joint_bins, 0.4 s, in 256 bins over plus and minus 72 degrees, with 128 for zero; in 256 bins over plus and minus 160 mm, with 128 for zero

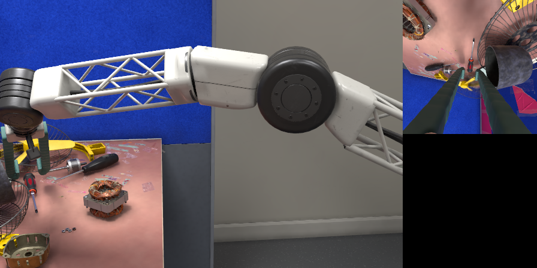R joints -30 61 39 -46 59 74, 1327 452 833, 66 -33 -67, 44 90 0, 46. Torso joints 232. Camera 246 1014 1363, 60 -71 -36, -77 -64 0

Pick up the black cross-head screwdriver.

131 135 116 134 131 119 62 128
